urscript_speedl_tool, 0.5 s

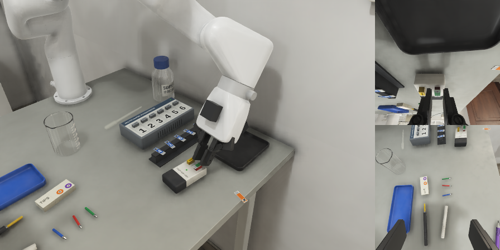R -332 320 305, 30 82 48, 71 15 -69, 89. L 30 458 530, -42 84 -35, 64 0 -77, 17. Camera 1298, -1 58 81, 100 2 0

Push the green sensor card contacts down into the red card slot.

speedl(in_tool([0.000, 0.000, 0.000, 0.00, 0.00, 0.00]), a=5) # right
rq_move(0) # right
speedl(in_tool([0.001, 0.000, 0.000, 0.00, 0.00, 0.00]), a=5) # left
rq_move(255) # left
